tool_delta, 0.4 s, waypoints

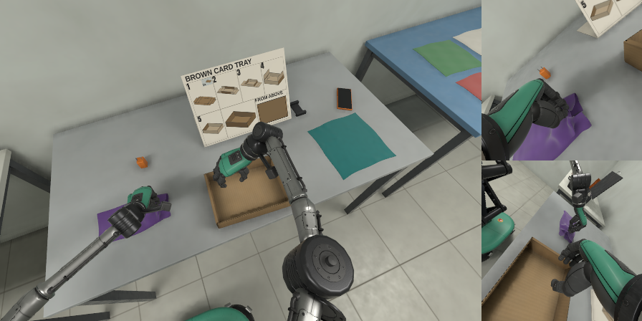R -51 659 317, -3 100 -1, -96 -4 -26, 44, tips 15 17 124, 21 76 125, 4 76 125, -13 76 122, -27 79 109. L -331 751 279, 3 100 8, 29 7 -95, 0, tips 14 -39 123, 21 -49 125, 3 -48 125, -13 -47 122, -28 -49 109. Base. Camera 1601, -3 86 51, 100 4 0

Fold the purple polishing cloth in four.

R500500500500500500499t500500500i500499500m500500500r500500500l500501500 L504497513500497500500t507462477i497525486m502513493r500500500 B500500500
